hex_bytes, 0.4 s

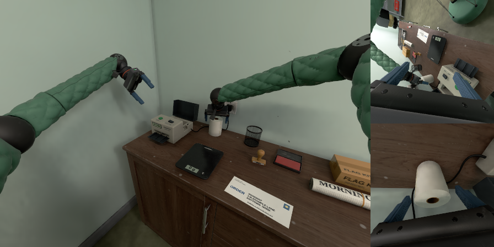R 192 432 861, 10 88 46, -97 -1 23, 110. L -191 227 735, 67 64 -38, -55 77 31, 110. Camera 527, 0 47 88, 100 0 0

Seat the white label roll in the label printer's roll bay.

7FF7F39238008008000008007FE801800800800000
